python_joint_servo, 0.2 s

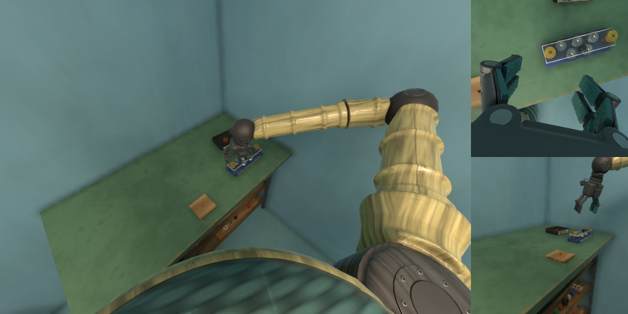R joints 94 60 69 122 62 68 79, 684 -266 204, 35 -4 -93, -15 -99 -2, 90. Torso joints 847. Base. Camera 124 -31 846, 63 -26 -73, -37 -93 0
arm.servo_j([1.642, 1.040, 1.213, 2.135, 1.074, 1.192, 1.373])
arm.gripper.move(0.090)
torso.move(0.847)
base.move(0.000, 0.000, 0.000)

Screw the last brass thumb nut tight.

arm.servo_j([1.663, 1.069, 1.204, 2.202, 1.000, 1.197, 1.364])
